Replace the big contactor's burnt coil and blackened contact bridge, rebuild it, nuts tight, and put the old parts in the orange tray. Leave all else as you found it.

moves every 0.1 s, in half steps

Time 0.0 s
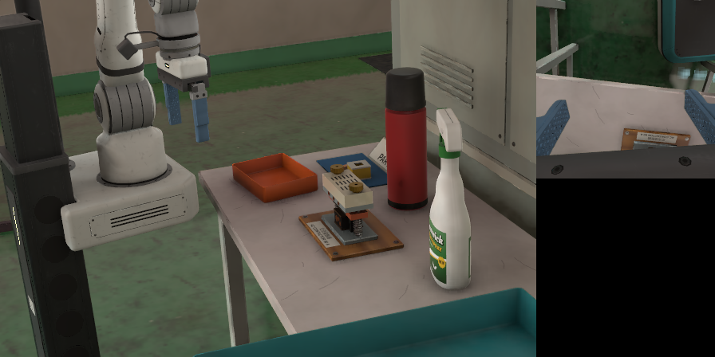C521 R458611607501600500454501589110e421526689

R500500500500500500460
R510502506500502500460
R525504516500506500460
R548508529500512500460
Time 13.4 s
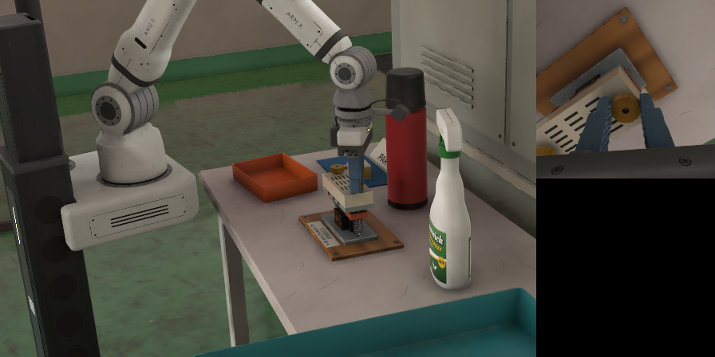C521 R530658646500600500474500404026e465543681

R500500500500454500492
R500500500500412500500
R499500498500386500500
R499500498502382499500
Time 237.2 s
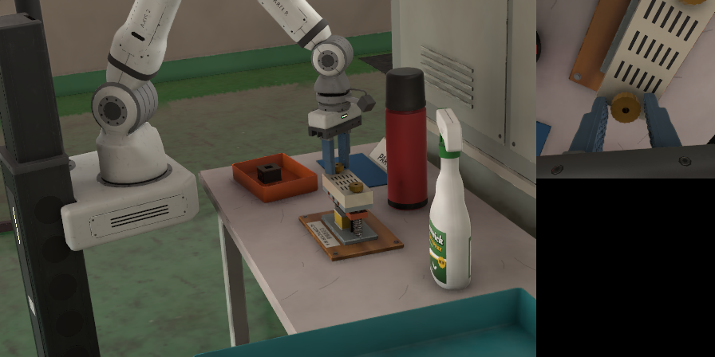C521 R523658673500600500431500428034e458536694

hold
R500500500500500500486
hold
hold
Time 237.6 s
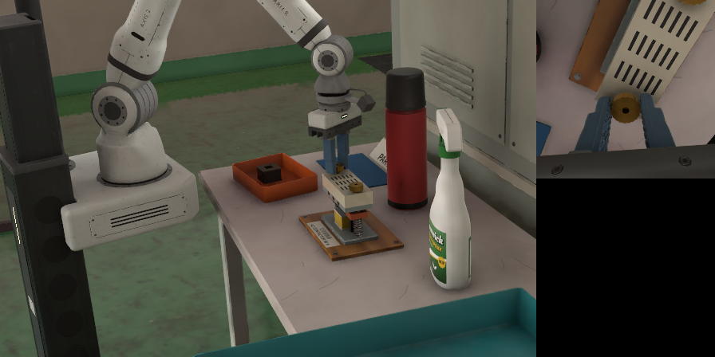C521 R523658673500600500431500428027e458536694

hold
R500500500500524500500
R500500500500566500492
R500500500500600500500
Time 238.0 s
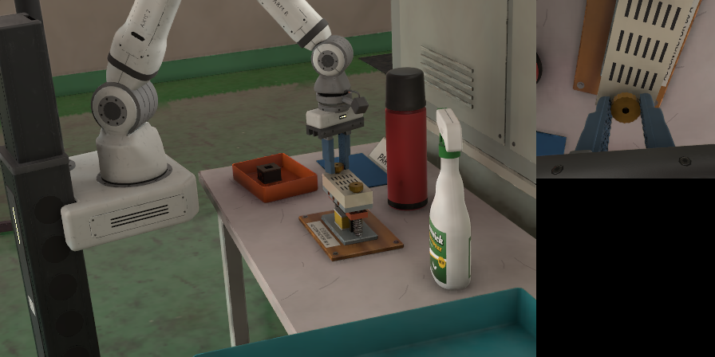C521 R523658673500600500413500450026e458536693

R500500500500614500500
R500500500499616498500
R500500500497614499500
R500500500498614501500
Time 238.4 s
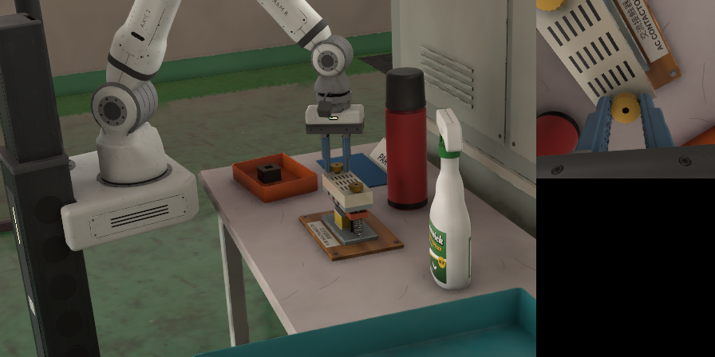C521 R523658673500600500404500528026e458536693

R500500500498614501500
R500500500499614498500
R500500500497614499500
R500500500498616501500
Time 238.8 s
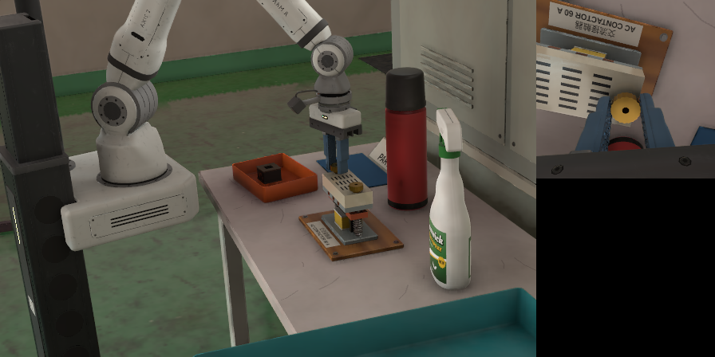C521 R523658673500600500453500588026e458536693

R500500500498616501500
R500500500497614499500
R500500500497614499500
R500500500498614501500
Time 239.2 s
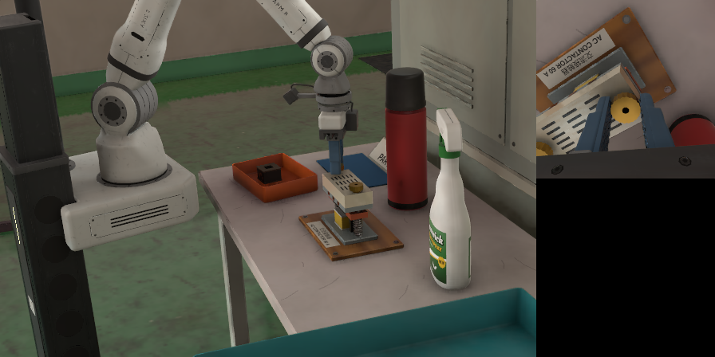C521 R523658673500600501531499595026e458536693

R500500500498614501500
R500500500498614501500
R500500500498616501500
R500500500498616501500
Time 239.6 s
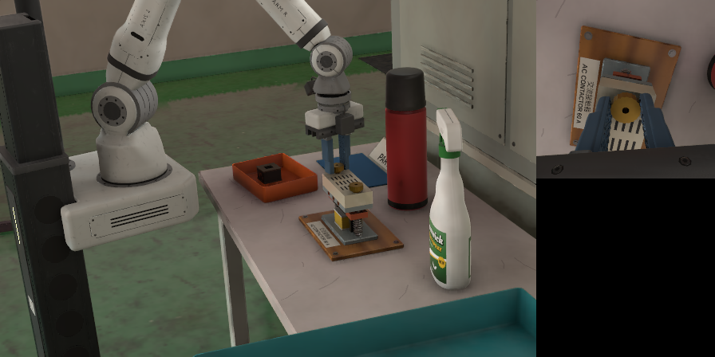C521 R523658673501600501590499543026e458536693

R500500500496614502500
R500500500498614501500
R500500500498614501500
R500500500499616503500
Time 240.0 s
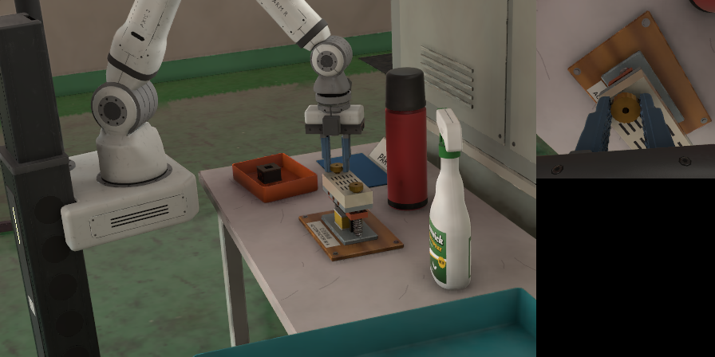C521 R523658673501600500594499466026e458536694

R500500500500616500500
R500500500500614500500
R500500500500614500500
R500500500500614500500
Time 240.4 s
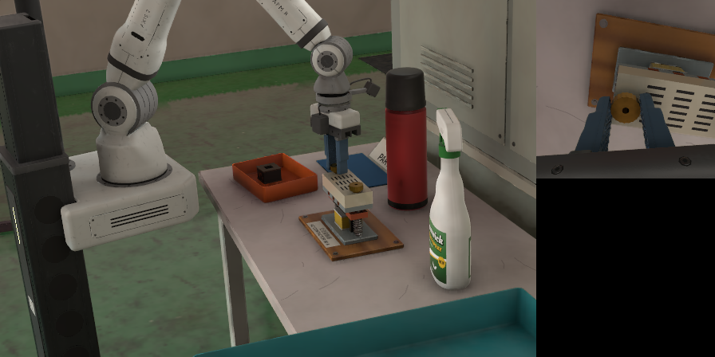C521 R523658673500600500540500409026e458536693

R500500500500616500500
R500500500500592500500
R500500500500548500500
hold
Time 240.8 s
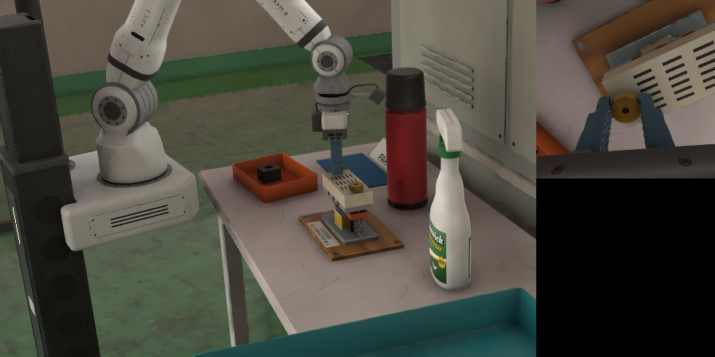C521 R523658673500600500490500400026e458536693

hold
R500500500500480500510
R500500500500456500507
R500500500500424500500
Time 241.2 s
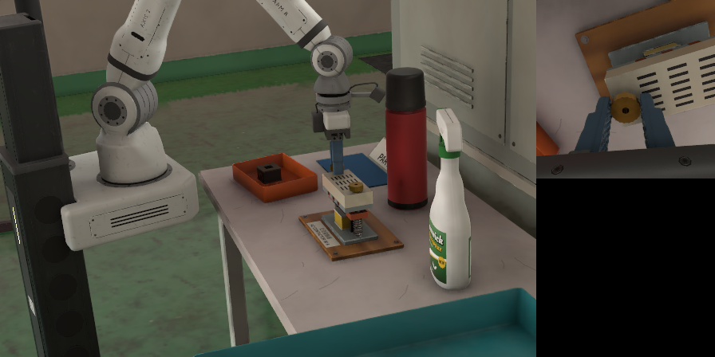C521 R523658673500600500510500400031e458536693

R500500500500398500500
R498500501501384502500
R500500500501380502500
R500500500500380500500
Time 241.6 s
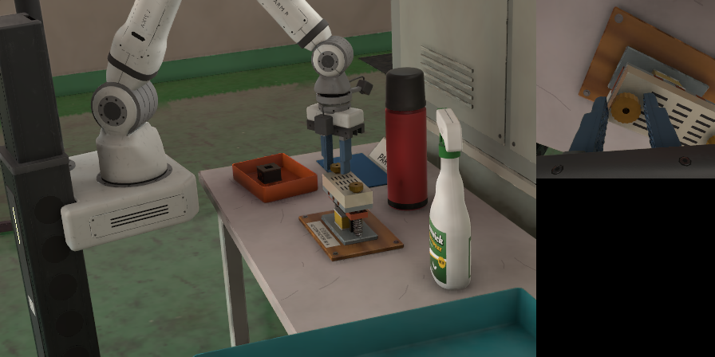C521 R523658673500600500579500438033e458536693

R499500498502380499500
R497498499502382499500
R500498500501382502500
R501500502500380500500
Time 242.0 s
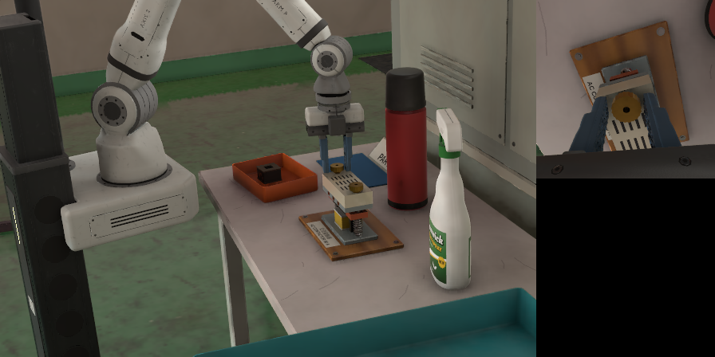C521 R523658673500600500599500516033e458536693

R500500500500380500500
R499500498500380500500
R500498500501380502500
R501500502501380502500
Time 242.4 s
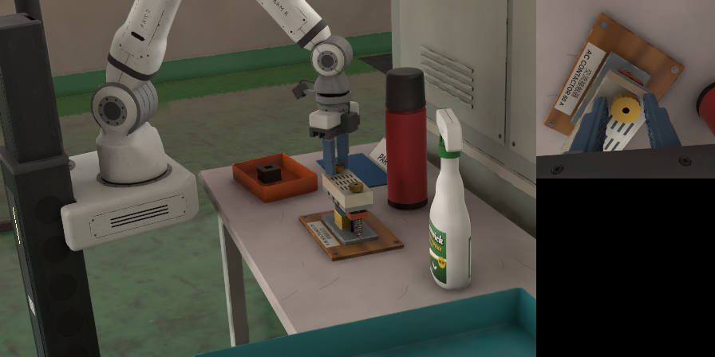C521 R523658673500600500553500585033e458536694

R500500500500380500500
R499500498502380499500
R499498498500380500500
R500500500501382502500
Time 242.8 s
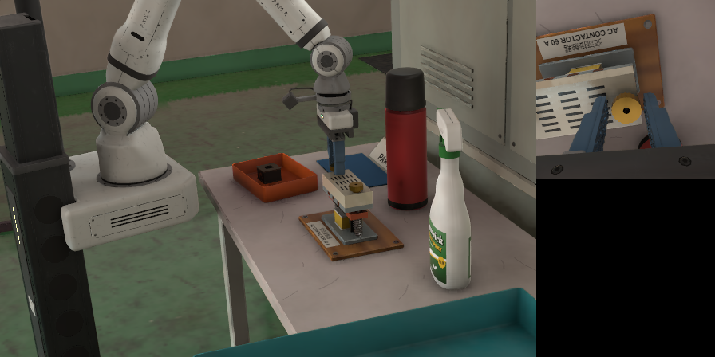C521 R522658673500600500473500596033e458536693

R501500502501382502500
R500500500500380500500
R500498500502380499500
R500498500502380499500
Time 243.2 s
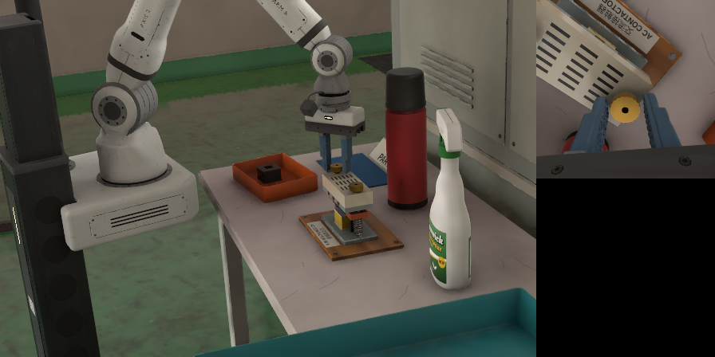C521 R522658673500600500410500545033e458536694

R500500500500380500500
R500500500500380500500
R500500500500380500500
R500498500500382500500
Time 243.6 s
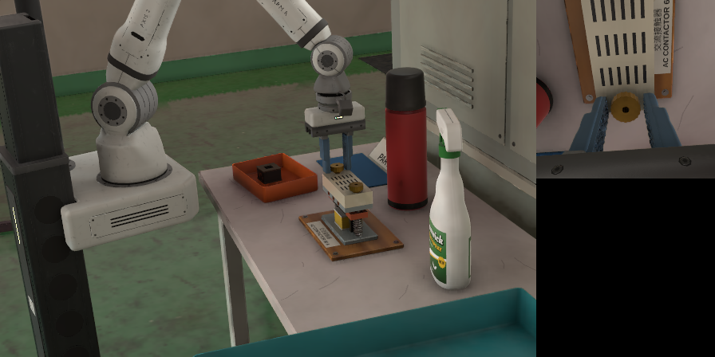C521 R523658673500600500407500463033e458536694

R500500500500388500500
R500500500500426500500
hold
hold
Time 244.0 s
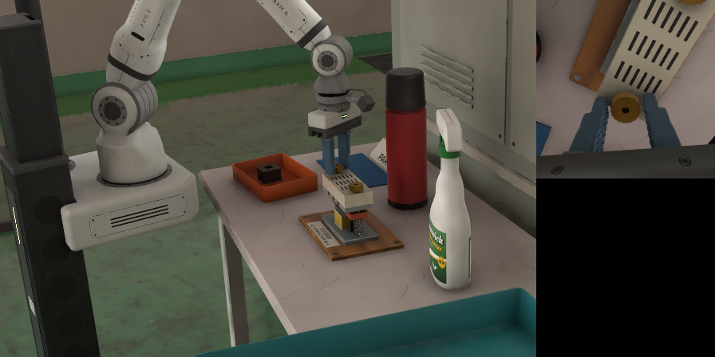C521 R523658673500600500431500428033e458536694

hold
R500498500500500500487
hold
hold
hold
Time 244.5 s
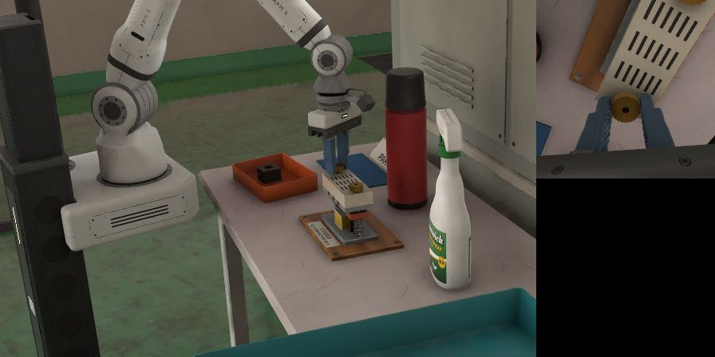C521 R523658673500600500431500428026e458536694

R498500501500508500500
R498500501500544500500
R498500501500586500493
R498500501500610500500
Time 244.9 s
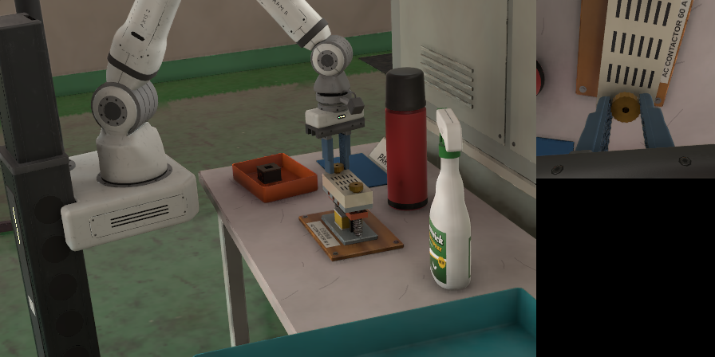C521 R523658673500600500409500459026e457536694

R500500500500614500500
R500500500500614500500
R500500500500614500500
R500500500500616500500
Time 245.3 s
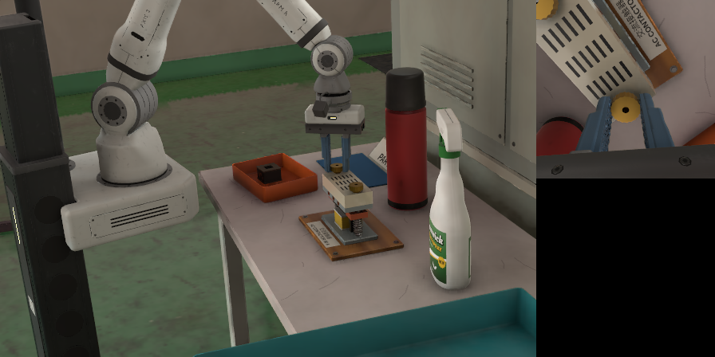C521 R523658673500600500407500537026e458536693

R500500500498616501500
R500500500498614501500
R500500500498614501500
R500500500498614501500
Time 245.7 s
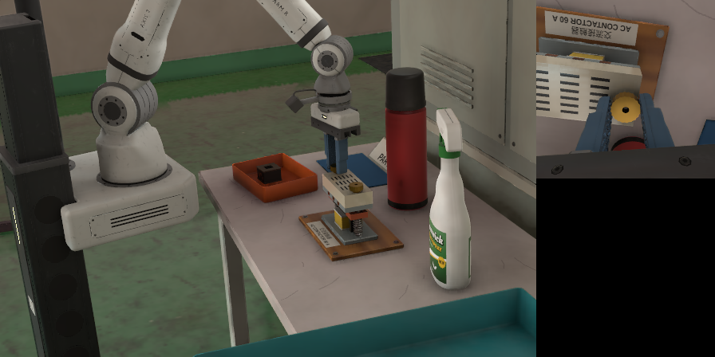C521 R523658673500600500462500593026e458536693

R500500500498614501500
R500500500497614499500
R500500500497616499500
R500500500497616499500
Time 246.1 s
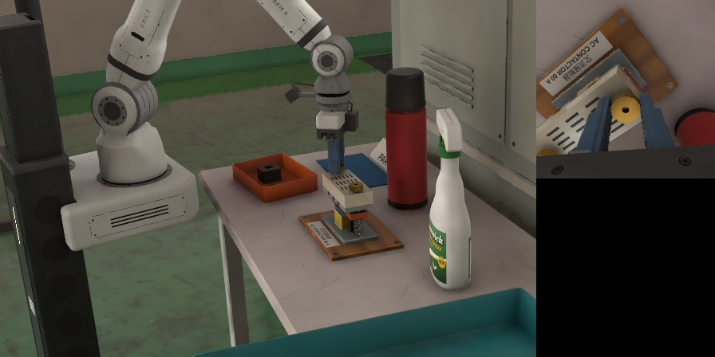C521 R523658673500600501541499591026e458536693

R500500500498614501500
R500500500498614501500
R500502500498614501500
R500502500496614502500
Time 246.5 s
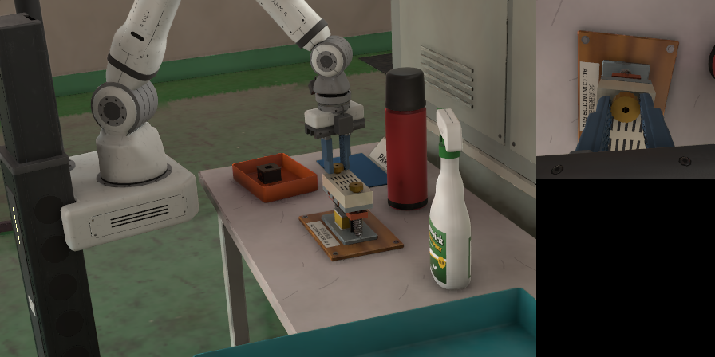C521 R523658673501600501594499534026e458536693

R500502500496614502500
R499502498498614501500
R499502498498616501500
R499502498499616503500
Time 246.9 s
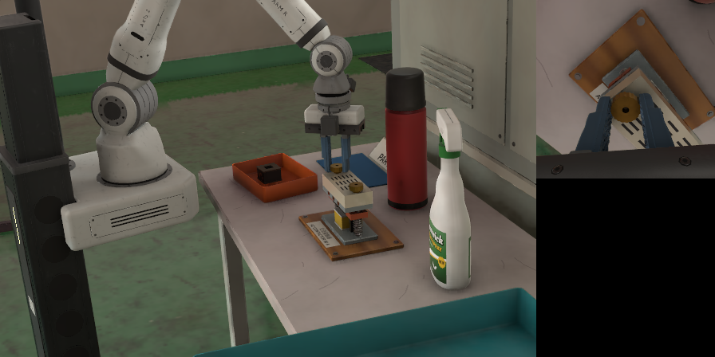C521 R523658673501600500590499456026e457536693

R499502498499614503500
R499502498499614503500
R499502498499614503500
R499502498499614503500
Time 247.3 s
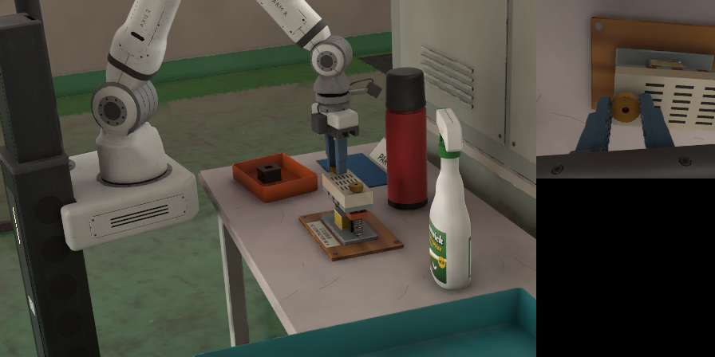C521 R523658673501600500532500405026e458536693

R500502500498608501500
R500502500500572500500
hold
hold
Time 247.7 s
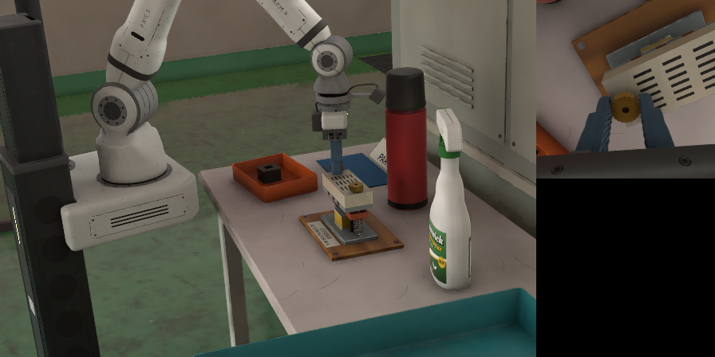C521 R523658673501600500490500400026e458536693

hold
R498502501500480500510
R498502501501456502508
R498502501501422502500
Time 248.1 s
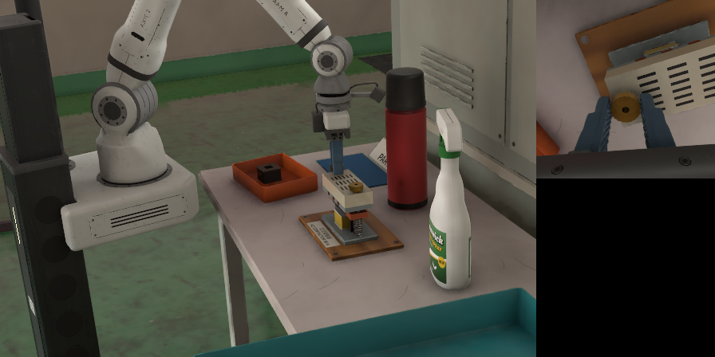C521 R522658673500600500509500400032e458536693

R500500500500396500500
R500498500500382500500
R500500500500380500500
R500500500500382500500
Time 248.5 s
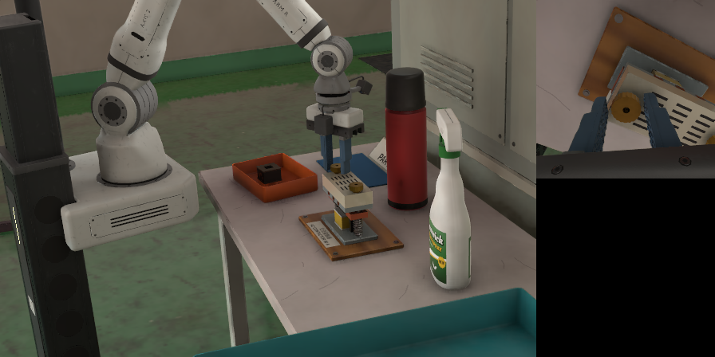C521 R523658673500600500579500438034e458536694

R499500498501382502500
R499498498501380502500
R500500500503380501500
R500500500502380499500
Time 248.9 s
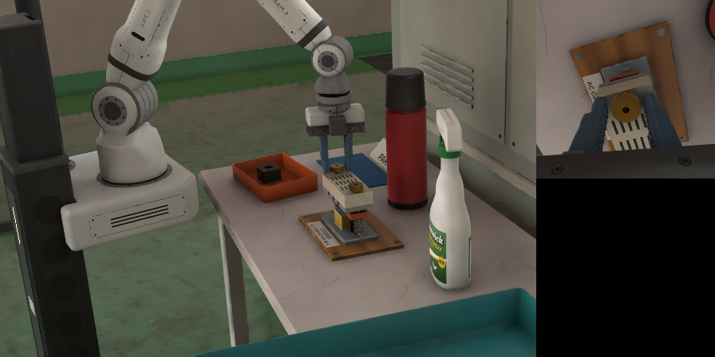C521 R523658673500600500599500517034e458536693

R500500500502380499500
R500500500500380500500
R500500500500380500500
R500500500500380500500
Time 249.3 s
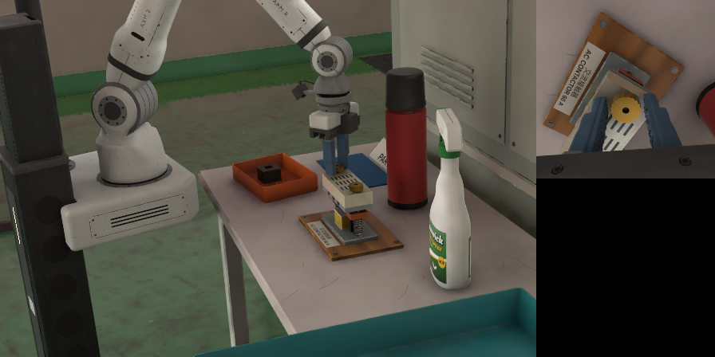C521 R523658673500600500553500585034e458536693

R500500500501382502500
R500500500501382502500
R500500500500380500500
R500498500500380500500
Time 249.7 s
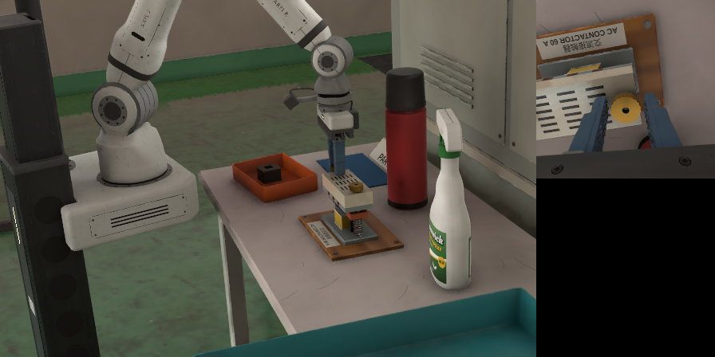C521 R523658673500600500473500596034e458536693

R500498500500380500500
R500500500501380502500
R500500500503380501500
R500500500502380499500
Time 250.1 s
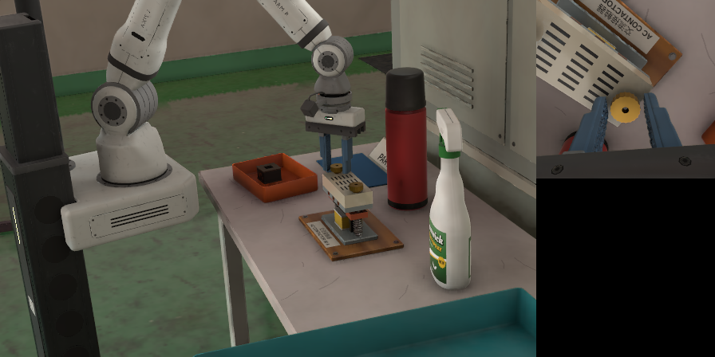C521 R523658673500600500410500544034e458536693

R500500500500380500500
R500500500500380500500
R500500500500382500500
R499500498502382499500
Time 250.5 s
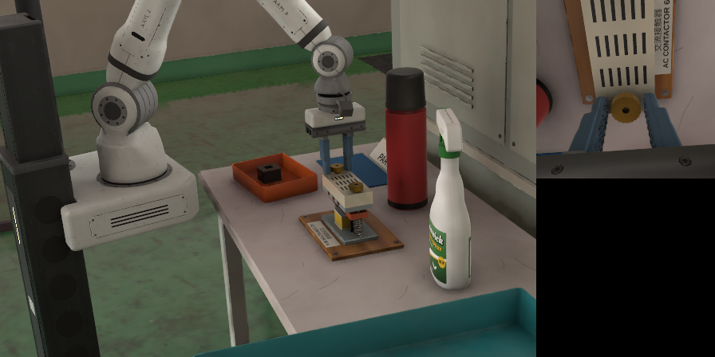C521 R523658673500600500407500463034e458536693

R498500501500388500500
R500500500500426500500
hold
hold
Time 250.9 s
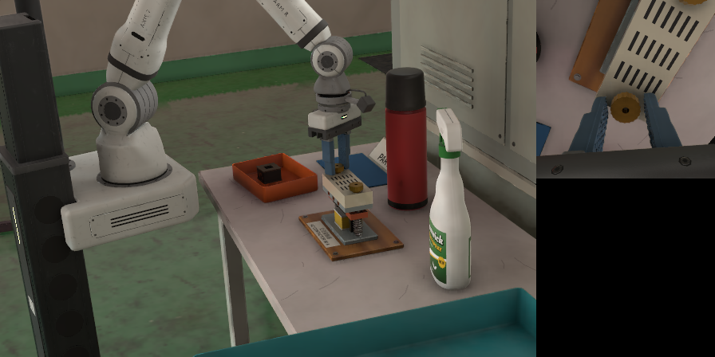C521 R523658673500600500431500428034e458536693

R500500500500500500500
hold
R500498500500500500485
hold
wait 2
